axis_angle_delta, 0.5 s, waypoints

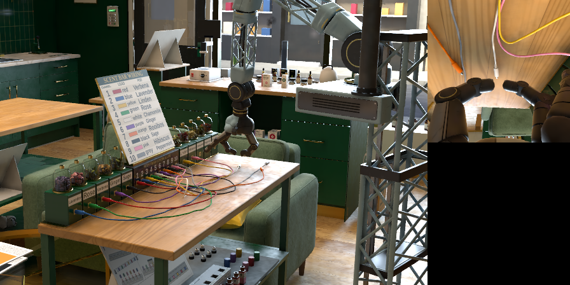R 638 -52 937, 14 -14 -98, 91 41 7, 15, tips 0 -20 158, 30 124 157, 0 18 160, -30 122 160. Base. Camera -1015 1937 1569, 65 -73 -22, -74 -67 2

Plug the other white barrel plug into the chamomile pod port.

position: -0.4 0.1 -5.3; rotation: -0.03 0.04 1.00 7.0; gripper: 1.1; thumb: 0.0 0.2 0.1; index: 0.0 0.1 -0.1; middle: 0.0 -0.2 0.1; ring: 0.0 0.1 -0.1
base: 0.0 0.0 0.0
